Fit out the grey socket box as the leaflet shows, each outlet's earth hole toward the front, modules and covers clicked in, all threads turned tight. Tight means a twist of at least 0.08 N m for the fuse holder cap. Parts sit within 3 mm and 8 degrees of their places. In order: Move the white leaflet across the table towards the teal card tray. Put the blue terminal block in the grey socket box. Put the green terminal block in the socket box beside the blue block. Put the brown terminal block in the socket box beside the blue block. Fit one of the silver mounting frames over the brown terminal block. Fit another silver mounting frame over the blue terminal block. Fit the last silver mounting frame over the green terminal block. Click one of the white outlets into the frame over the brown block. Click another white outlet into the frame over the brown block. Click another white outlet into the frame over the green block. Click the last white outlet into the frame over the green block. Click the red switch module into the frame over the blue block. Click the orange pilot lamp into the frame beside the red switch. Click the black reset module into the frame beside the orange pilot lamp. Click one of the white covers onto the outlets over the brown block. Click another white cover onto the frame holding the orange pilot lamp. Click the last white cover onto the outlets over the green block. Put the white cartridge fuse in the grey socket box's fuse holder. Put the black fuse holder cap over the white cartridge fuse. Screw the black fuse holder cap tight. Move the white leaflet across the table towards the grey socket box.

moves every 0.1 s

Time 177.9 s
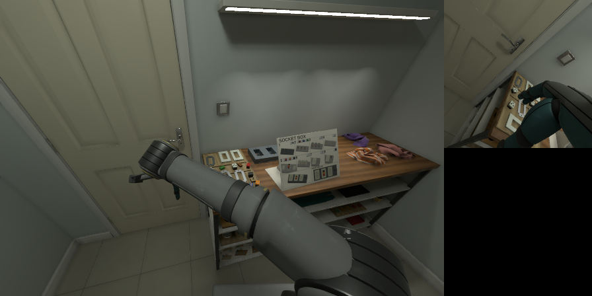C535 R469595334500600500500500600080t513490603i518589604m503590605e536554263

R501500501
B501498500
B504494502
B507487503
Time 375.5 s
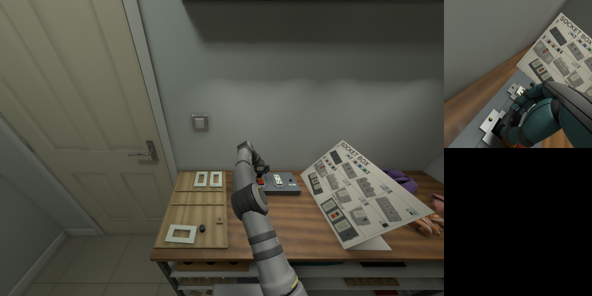C535 R556648404500599515600500500025t513520604i520557606m505558605e522594316

R500505500501500499500t501517496i499491497m500492497
R500512500502501498500t502525492i499487496m499488496
R500516499t502526491i499486495m499487495
R500516499t503527491
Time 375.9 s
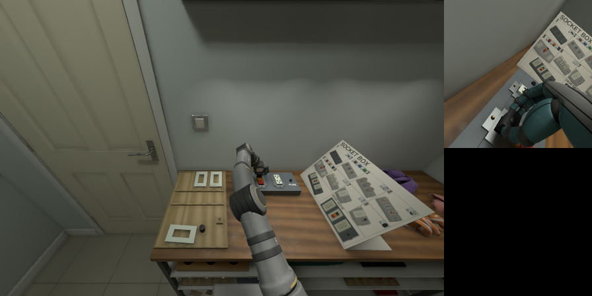C535 R556651404502599517600498499024t513520604i520557605m505557605e521595316

R501512499501500500500
R501509500
R500506501
hold
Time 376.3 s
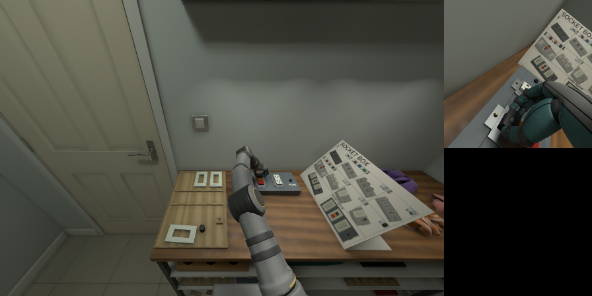C535 R556653404502598518600498499024t513520604i521557605m505557605e520596316

hold
R500503500
hold
hold
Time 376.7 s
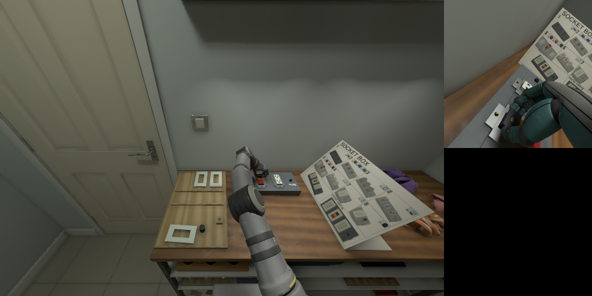C535 R556654404502598518600498499024t513520604i521557605m505557605e520596316

R500502500t503531488i497484495m500486495
R500503499t503533486i497483494m500485494
R500504499t504534485i497482494m500484493
R500504499
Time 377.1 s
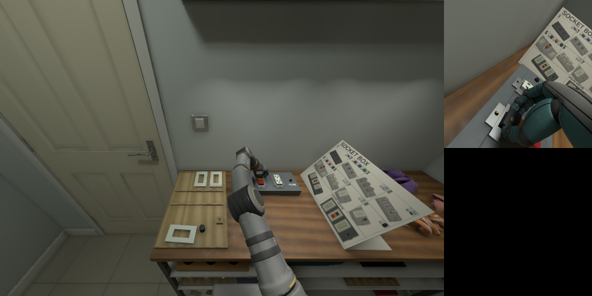C535 R556655403502598518600498499023t514521604i520557605m506557605e520596316

R500505499
R500506499t503533486
R500506499
R500507499
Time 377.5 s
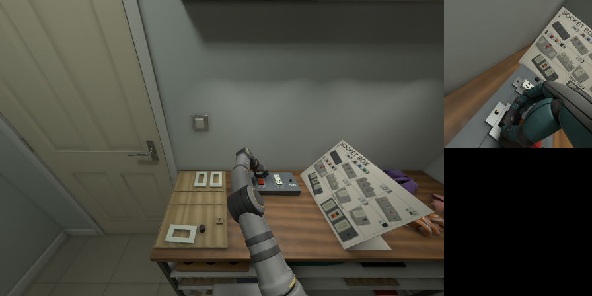C535 R556655403502598518600498500023t514521604i520557605m506557605e519596316

R500508499
R500508499
R500509499
R500509499
hold
